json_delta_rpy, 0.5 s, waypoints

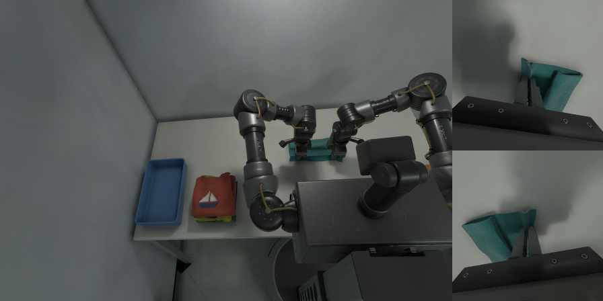R 449 -77 20, 0 0 -100, -100 6 0, 6. L 459 84 22, 0 0 -100, 100 -7 0, 4. Base. Camera -182 278 1074, 55 13 -83, 1 -99 -14

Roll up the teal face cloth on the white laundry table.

{"right": {"position": {"x": 1.6, "y": -2.6, "z": 59.2}, "rotation": {"roll": -0.4, "pitch": 0.0, "yaw": 0.4}, "grip": 0.07}, "left": {"position": {"x": 2.0, "y": -1.6, "z": 58.8}, "rotation": {"roll": 0.1, "pitch": 0.5, "yaw": 0.7}, "grip": 0.01}, "base": {"forward": 0.1, "left": 0.0, "turn_left": 0.0}}
